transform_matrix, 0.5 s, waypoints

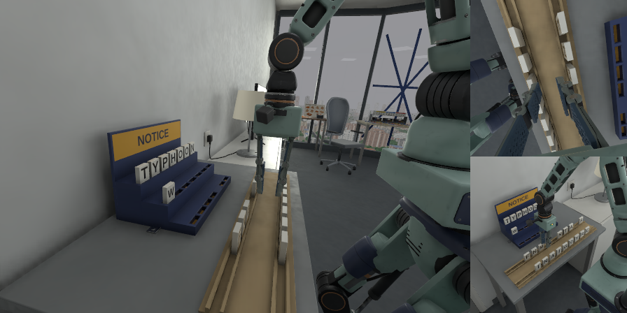R 395 79 116, 0 1 -100, 100 -2 0, 30. Base. Camera 392 544 312, 18 -94 -28, -98 -21 6
matrix: 0.021 1.000 -0.004 0.395 1.000 -0.021 0.010 0.079 0.010 -0.004 -1.000 0.116; gripper: 0.030
base: 0.000 0.000 0.000

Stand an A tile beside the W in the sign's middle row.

matrix: 0.022 1.000 -0.015 0.353 1.000 -0.022 0.010 0.071 0.010 -0.015 -1.000 0.085
